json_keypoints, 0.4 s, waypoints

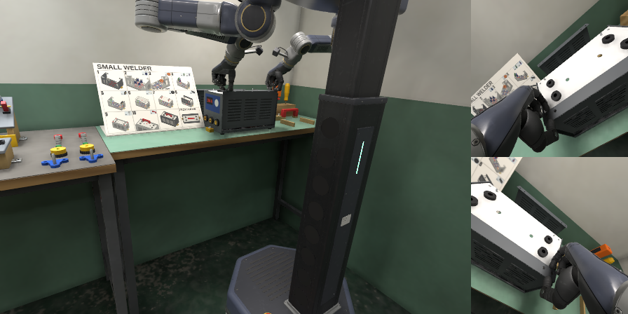R 372 -135 997, 4 0 -100, 100 -1 4, 8, tips 18 30 107, 18 63 108, 6 43 69, -10 41 62, -21 39 56. L 375 123 997, 5 0 -100, -100 1 -5, 8, tips 18 -30 107, 18 -63 108, 6 -43 70, -10 -41 62, -22 -40 56. Base. Camera -551 689 1104, 78 -53 -34, -55 -83 5
{"right": {"points": [367.3, -134.9, 1116.8, 358.3, -134.4, 996.3, 386.3, -134.7, 997.5], "thumb": [18.1, 29.9, 106.5], "index": [17.7, 62.5, 108.5], "middle": [6.2, 43.4, 69.4], "ring": [-10.1, 41.1, 62.0], "little": [-21.1, 39.4, 56.2]}, "left": {"points": [368.4, 122.6, 1117.1, 360.7, 123.1, 996.6, 389.0, 122.9, 998.1], "thumb": [17.6, -30.0, 106.7], "index": [17.7, -63.3, 108.3], "middle": [6.4, -43.4, 69.6], "ring": [-9.7, -41.2, 61.8], "little": [-21.6, -39.7, 55.9]}, "base": [0.0, 0.0, 0.000]}

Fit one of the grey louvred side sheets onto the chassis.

{"right": {"points": [373.0, -134.3, 1114.1, 363.6, -134.3, 994.1, 383.6, -134.5, 994.2], "thumb": [17.3, 32.0, 103.8], "index": [18.8, 58.0, 106.7], "middle": [6.2, 43.3, 68.7], "ring": [-10.1, 41.2, 62.0], "little": [-20.7, 39.3, 56.2]}, "left": {"points": [373.9, 123.3, 1114.1, 365.0, 123.5, 994.0, 385.0, 123.5, 994.2], "thumb": [17.8, -33.8, 104.2], "index": [18.1, -59.7, 106.9], "middle": [6.4, -43.4, 69.2], "ring": [-9.8, -41.1, 61.3], "little": [-21.4, -39.9, 55.5]}, "base": [0.0, -0.1, 0.000]}
